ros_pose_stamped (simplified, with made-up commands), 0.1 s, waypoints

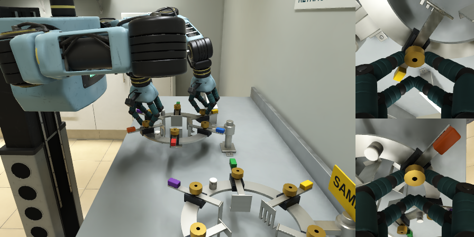R 264 32 132, 8 22 -97, -94 34 0, 19, tips 18 -17 130, 19 18 131, -19 4 126, -19 -6 126. L 458 139 132, 13 21 -97, -86 51 0, 18, tips 19 17 130, 19 -17 130, -19 -5 126, -19 4 126. Base. Camera 382 -721 452, -3 92 -39, 100 3 0
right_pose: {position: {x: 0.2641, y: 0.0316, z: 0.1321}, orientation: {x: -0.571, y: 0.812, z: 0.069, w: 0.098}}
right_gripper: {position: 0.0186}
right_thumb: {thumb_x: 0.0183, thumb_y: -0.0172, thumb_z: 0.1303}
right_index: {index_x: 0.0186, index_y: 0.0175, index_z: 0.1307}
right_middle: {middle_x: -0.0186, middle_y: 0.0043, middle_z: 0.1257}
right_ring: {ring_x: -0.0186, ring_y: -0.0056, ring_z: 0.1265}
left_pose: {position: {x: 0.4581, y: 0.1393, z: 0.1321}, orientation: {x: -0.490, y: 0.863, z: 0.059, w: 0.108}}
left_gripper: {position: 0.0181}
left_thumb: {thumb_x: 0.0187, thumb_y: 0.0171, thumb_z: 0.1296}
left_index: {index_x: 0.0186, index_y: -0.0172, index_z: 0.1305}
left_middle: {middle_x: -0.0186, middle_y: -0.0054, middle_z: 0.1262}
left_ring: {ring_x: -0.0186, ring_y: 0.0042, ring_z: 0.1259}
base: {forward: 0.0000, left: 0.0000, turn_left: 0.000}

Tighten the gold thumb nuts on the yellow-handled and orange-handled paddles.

right_pose: {position: {x: 0.2692, y: 0.0282, z: 0.1320}, orientation: {x: -0.374, y: 0.919, z: 0.044, w: 0.114}}
right_gripper: {position: 0.0254}
right_thumb: {thumb_x: 0.0182, thumb_y: -0.0216, thumb_z: 0.1305}
right_index: {index_x: 0.0186, index_y: 0.0220, index_z: 0.1308}
right_middle: {middle_x: -0.0186, middle_y: 0.0089, middle_z: 0.1262}
right_ring: {ring_x: -0.0186, ring_y: -0.0097, ring_z: 0.1269}
left_pose: {position: {x: 0.4640, y: 0.1325, z: 0.1326}, orientation: {x: -0.243, y: 0.962, z: 0.027, w: 0.119}}
left_gripper: {position: 0.0250}
left_thumb: {thumb_x: 0.0187, thumb_y: 0.0215, thumb_z: 0.1299}
left_index: {index_x: 0.0186, index_y: -0.0217, index_z: 0.1306}
left_middle: {middle_x: -0.0186, middle_y: -0.0096, middle_z: 0.1266}
left_ring: {ring_x: -0.0186, ring_y: 0.0083, ring_z: 0.1263}
base: {forward: 0.0004, left: 0.0001, turn_left: 0.000}
